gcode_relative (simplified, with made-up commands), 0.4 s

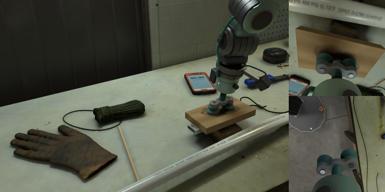R 459 20 1141, 0 9 -100, 69 72 7, 40. L 401 548 973, 9 16 -98, -73 68 4, 40. Camera -255 491 1353, 82 33 -46, 34 -94 -6

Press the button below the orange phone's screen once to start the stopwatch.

T2 G91 G1 X35.4 Y11.2 Z42.3 A2.2 B-7.5 C3.2 S40.0
